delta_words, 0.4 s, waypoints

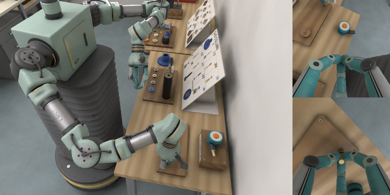R 90 784 388, 0 100 0, -100 0 -5, 5, tips 0 -11 146, 10 6 145, -8 5 145. L -32 643 684, -1 77 -64, -72 -45 -53, 0, tips 0 8 147, 7 -4 147, -6 -4 147. Base. Camera 836, 1 72 69, 100 -1 0

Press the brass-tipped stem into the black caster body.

R left 111 up 34 away 26 tipaway 1 ccw 5 tipright 23 close 5t500513493i483490489m517491489 L left 1t500497498i496503497m504503497 B500500500
